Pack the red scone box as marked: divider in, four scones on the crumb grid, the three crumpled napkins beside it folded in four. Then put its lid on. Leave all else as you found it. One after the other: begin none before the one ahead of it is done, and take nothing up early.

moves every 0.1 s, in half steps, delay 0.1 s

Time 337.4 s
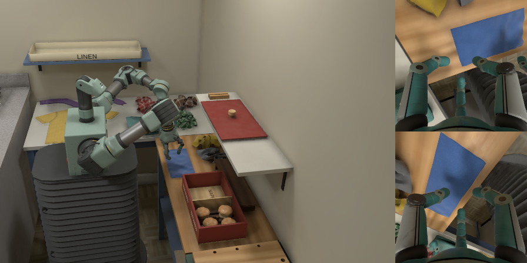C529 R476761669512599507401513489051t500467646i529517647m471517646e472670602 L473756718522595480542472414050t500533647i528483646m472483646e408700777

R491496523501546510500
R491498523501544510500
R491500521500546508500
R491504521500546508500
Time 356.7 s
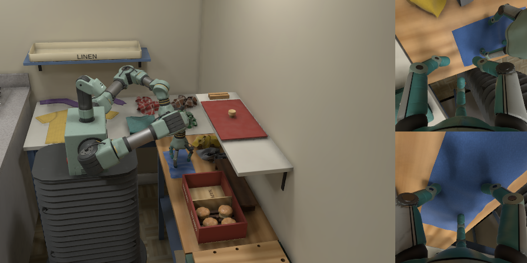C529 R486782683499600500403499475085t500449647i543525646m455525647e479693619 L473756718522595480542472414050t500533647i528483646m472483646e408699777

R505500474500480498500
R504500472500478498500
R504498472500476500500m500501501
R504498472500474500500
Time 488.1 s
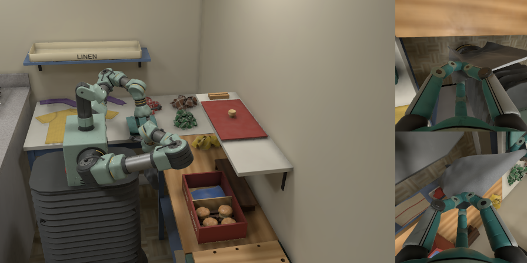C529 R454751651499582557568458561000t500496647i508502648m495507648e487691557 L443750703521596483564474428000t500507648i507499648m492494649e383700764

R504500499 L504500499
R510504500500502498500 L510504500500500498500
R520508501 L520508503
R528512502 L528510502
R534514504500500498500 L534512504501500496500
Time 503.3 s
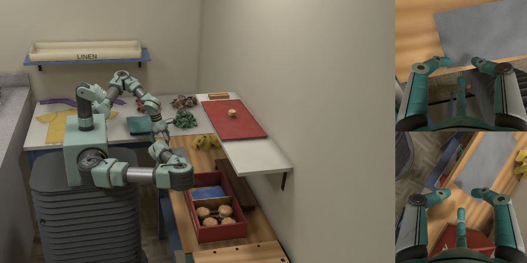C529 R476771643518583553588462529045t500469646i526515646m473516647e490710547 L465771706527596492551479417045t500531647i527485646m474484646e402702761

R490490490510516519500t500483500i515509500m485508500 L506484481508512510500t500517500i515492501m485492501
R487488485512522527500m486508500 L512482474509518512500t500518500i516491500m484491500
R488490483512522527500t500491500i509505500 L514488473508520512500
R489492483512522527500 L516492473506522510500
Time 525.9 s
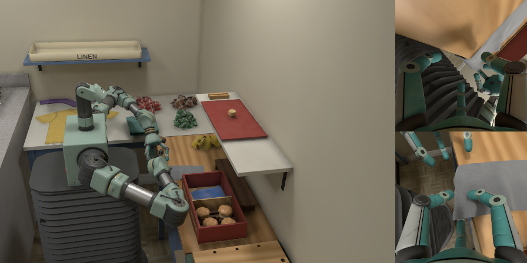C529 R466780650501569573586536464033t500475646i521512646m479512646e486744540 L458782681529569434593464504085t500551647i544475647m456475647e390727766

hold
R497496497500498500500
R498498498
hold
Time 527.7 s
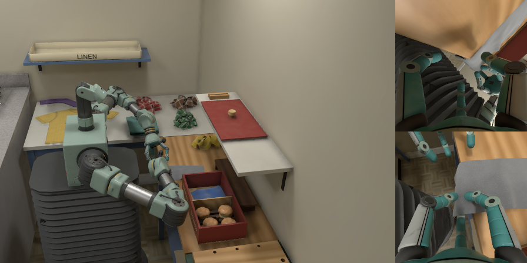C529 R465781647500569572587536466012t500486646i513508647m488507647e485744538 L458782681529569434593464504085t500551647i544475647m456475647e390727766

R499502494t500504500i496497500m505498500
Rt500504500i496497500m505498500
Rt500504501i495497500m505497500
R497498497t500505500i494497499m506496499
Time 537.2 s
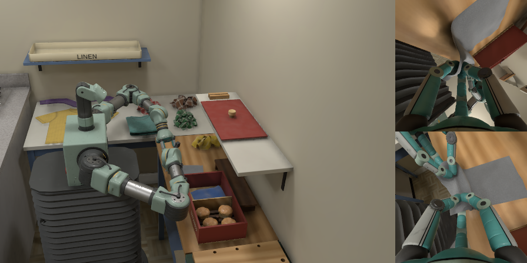C529 R480766649498569573566555450000t500494648i507502648m491507650e487736537 L476766668528569433596481521000t500506648i509495649m494498648e413721760

R527452500502520525500 L528452502490484516500
R525450499502520525500 L522450501490484516500
R519446498501520525500 L518444500490484518500
R513440497501520525500 L513440499490484518500
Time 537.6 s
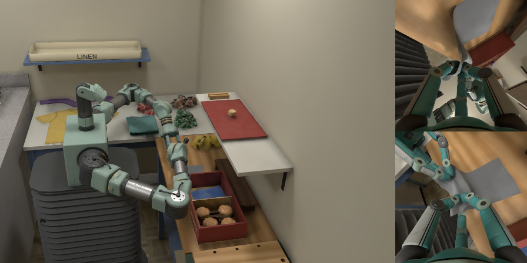C529 R485758649497567574551565443000t500494648i507502648m492507650e487733537 L481758669527567431595493531000t500506648i509496649m494498648e415718759

R509436496501520525500 L509438498490484518500
R507434495501518525500 L507436497492486519500
R508436494499518522500 L507436497492486519500e512466491
R506436493499516522500 L505434495492488519500
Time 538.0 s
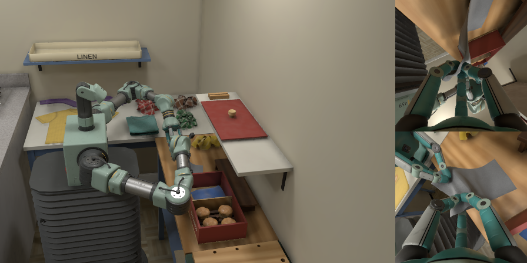C529 R487747649495567574534571438000t500494648i507502648m492508650e488728538 L483747668526567430592505539000t500506648i510496649m494498648e417714758

R506436493499514520500 L505434495492488517500
R506434493500514518500 L503434495494488515500
R506434493498512516500 L505436495495490513500
R508436494499510512500 L507436495497490512500
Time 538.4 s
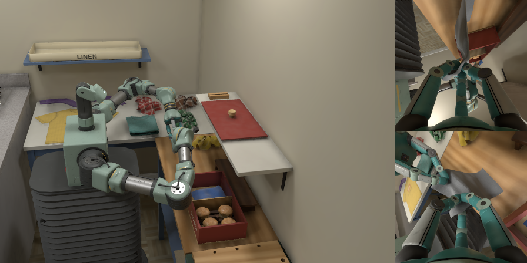C529 R488738648494566574522574436000t500494648i507502648m492508650e488724539 L484738668525566429588515544000t500506648i510496649m494498648e418709757

R508436492500510510500 L510436494496492509500
R510436492500508510500 L510436494498490510500
R510436492498508508500 L510436494498492508500
R510436492499506506500 L508436492499494506500
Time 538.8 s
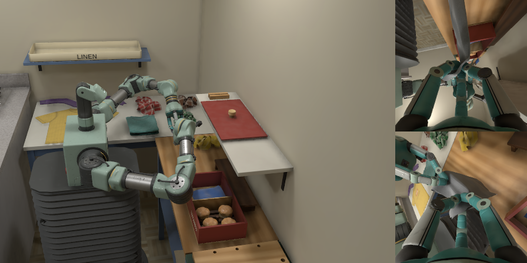C529 R490726647493566574512575434000t500494648i507502648m492508650e489716540 L486726667524566429584521549000t500506648i510496649m494498648e420702754

R509436490 L508436492
R507436489 L506436491
R507436489 L507436489500498498500
R505434489500502498500 L505434489501498496500
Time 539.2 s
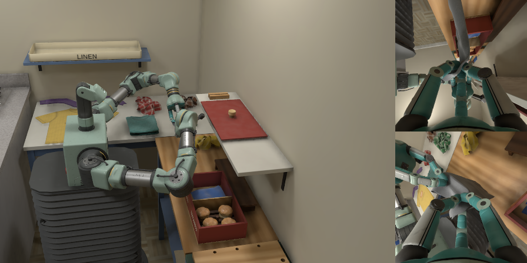C529 R491717646494567574510574434000t500494648i507502648m492508650e488711540 L487717666524566429583523550000t500506648i510496649m494498648e422699752

R505434487501502496500 L505436489501498496500
R503436486501504494500 L503436488501498494500
R501440486502502492500 L503440488501496494500
R501446488501504494500 L501446488501496494500
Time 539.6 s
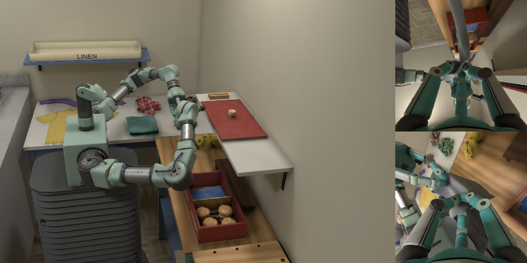C529 R493705644497566575511575434000t500494648i507502648m492508650e487703541 L489705664528566430583520552000t500506648i510496649m494498648e424692749

R500456490501502494500 L500456490501498494500
R500466492501502496500 L500466492501498496500
R499480494 L499478496
R499488496 L498488498
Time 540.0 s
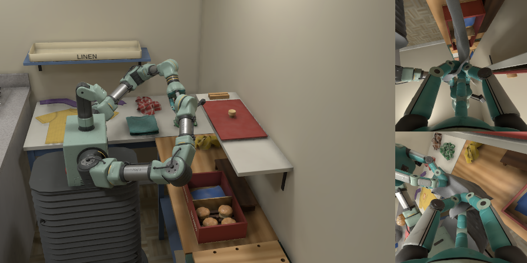C529 R493699642499566575512575435000t500494648i507502648m492508650e486699540 L489699662530566431583518553000t500506648i510496649m494498648e424688747

hold
hold
hold
hold
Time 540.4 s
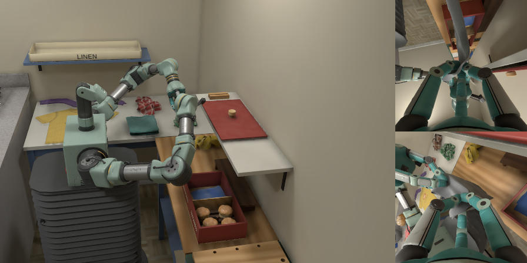C529 R493698642499566575512575435000t500494648i507502648m492508650e486699540 L489698662530565431583518553000t500506648i510496649m494498648e424688747

hold
hold
hold
hold
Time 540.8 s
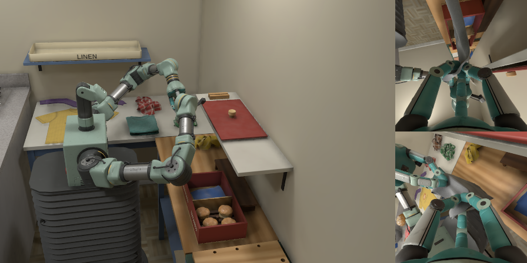C529 R493698642500566575512575435000t500494648i507502648m492508650e486699540 L489698662530565431583518553000t500506648i510496649m494498648e424688747

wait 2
R500498492 L500498492
R502498484500500498500 L502498484500500498500
R505496470 L504498472e513490487
R505496460501502496500 L505496462
R507496452501502496500 L506496454500500498500
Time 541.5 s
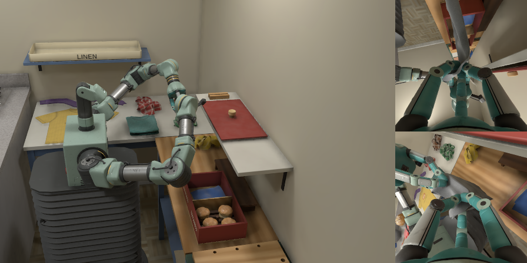C529 R494698639500566575513575435000t500494648i507502648m492508650e485699537 L490698659531565431583517553000t500506648i510496649m494498648e426687745

R508496448501502494500 L508496448
R511496445502502492500 L510498447501500496500
R511496445500502492500 L510498447501500496500
R509496445500502490500 L510498447501498494500
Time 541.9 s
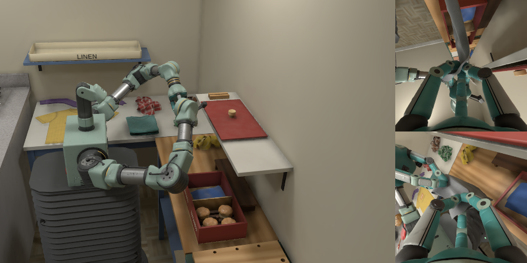C529 R496698630504565576515575435000t500494648i507502648m492508650e482701529 L492698650532565431583516553000t500506648i510496649m494498648e430684740

R508496446500500490500 L510498447501498494500
R510496447501500488500 L510498447501498494500
R510498447501502488500 L508498446501500494500
R510496447501502488500 L510498449501500494500
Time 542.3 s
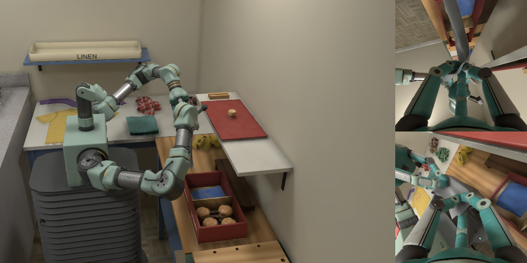C529 R498698621509564576520574436000t500494648i507502648m492508650e478702522 L494698640534565432583512554000t500506648i510496649m494498648e435682735

R508496446501502488500 L510498449501500494500
R508496446501502488500 L510498449501498494500
R510498447499502485500 L510498449501498494500
R510498447499502485500 L510498449502498492500
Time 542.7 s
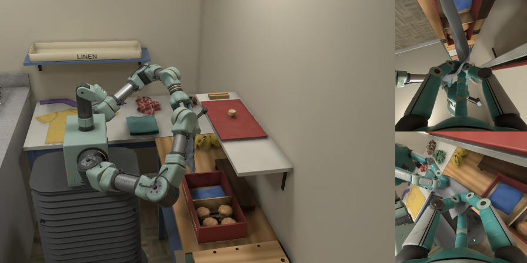C529 R500698611514563577524573436000t500494648i507502648m492508650e473704515 L496699631537564433584509554000t500506648i510496649m494498648e439679729

R510500447500500484500 L510500449502500492500
R510500447498500483500 L510502449502500492500
R510504449498500481500 L510504449502500492500
R509506451497502479500 L509506451502498490500
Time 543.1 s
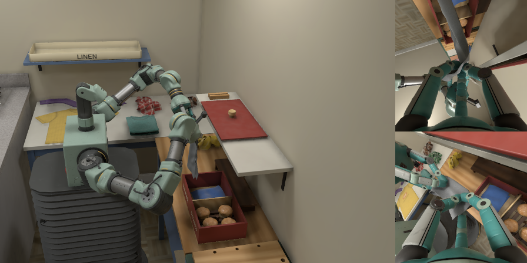C529 R502698603520562576531570435000t500495648i507502648m492508650e470706509 L498699623539563433584505554000t500506648i510496649m494498648e442677724

R507512452497502477500 L508512455503498488500
R505522462499502477500 L506522464502500490500
R501534476500502482500 L501536476502500492500e512502484
R499546487501500488500 L500546490503500495500
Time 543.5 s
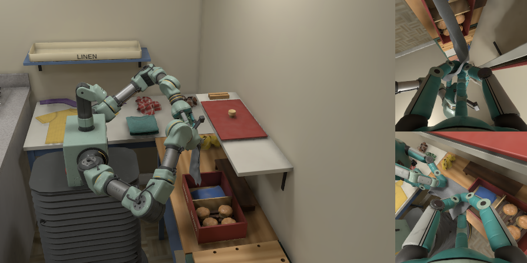C529 R504702595529559575540564435000t500495648i507502648m492507650e462710501 L500703615543562434584499554000t500506648i510495649m494498648e446676717

R499550496500500492500 L498552498
R497552497499500494500 L498552502501500496500
R498550500 L498552502
R496548499 L496548501500500498500
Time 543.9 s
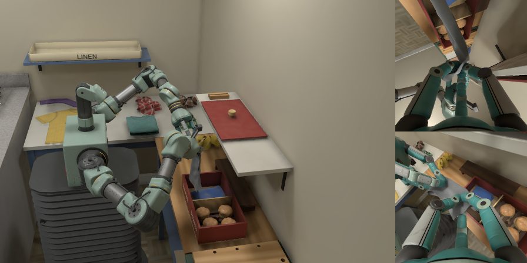C529 R504710594532558575542563434000t500495648i507502648m493507650e459714498 L501711614545561435584497554000t500506648i510495649m494498648e447677717

R498542500500500498500 L496542501
R498532500 L498532502
R498522502 L498524502
L497512503
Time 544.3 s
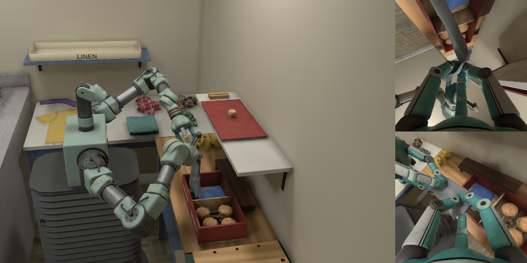C529 R504718594532557576543563435000t500495648i507502648m493508650e457718496 L501718614545561435584496554000t500506648i510495649m494498648e448680718

R496504501
hold
hold
hold
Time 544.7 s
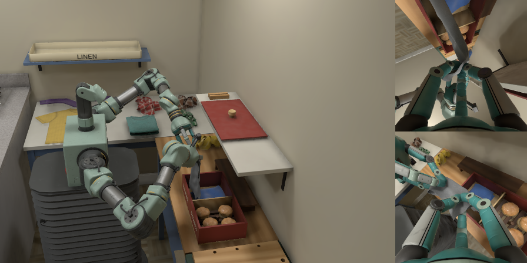C529 R504719594532557576543563435000t500495648i507502648m493507650e456719495 L501720614545561435584497554000t500506648i510495649m494498648e449681718

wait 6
R496498501 L496500501
R496502499 L494504501
R494508499 L492508500
R494514499 L493512503
R496518501 L495516503
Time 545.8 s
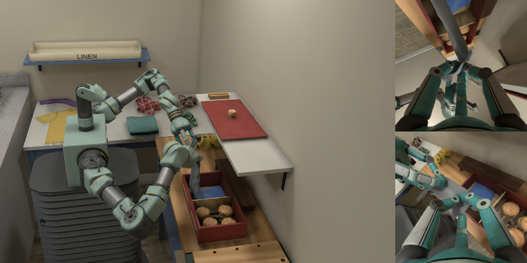C529 R504721594532557576543563435000t500495648i507502648m493508650e455720495 L500721614545561435584496554000t500506648i510495649m494498648e449682718

R500520502500502498500 L499520504
R503520503 L503520503500500498500
R507518504501502496500 L507518504500498498500
R511516505501502494500 L511514505501498496500
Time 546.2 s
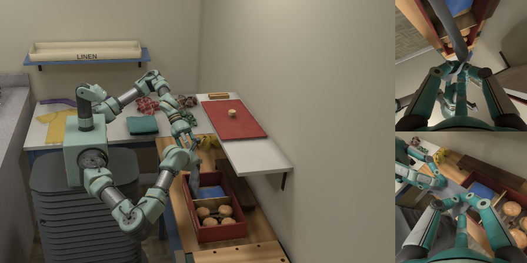C529 R505724594533556576543562435000t500495648i507502648m493508650e454721494 L501725614545561435584496554000t500506648i510495649m494498648e450684718

R513514505501502494500 L513512507501498496500
R515512506501502494500 L515510507501498496500
R517512506501502494500 L515512507501498496500
R517512506499502494500e506502501 L515512507501498496500
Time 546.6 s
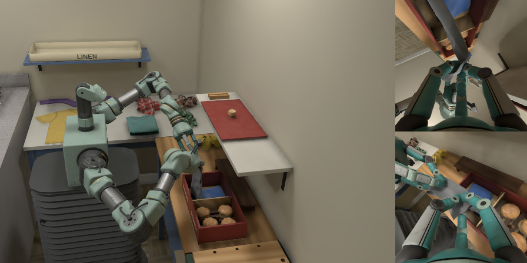C529 R508727595536554576544562435000t500495648i507502648m493508650e455723494 L504727615547561436583494555000t500506648i510495649m494498648e451686718

R515512506499502494500 L515512507501498496500
R514512503499500494500 L515512507e505506497
R513514505499500494500 L515512506499498496500
R514516503499500494500 L513512505
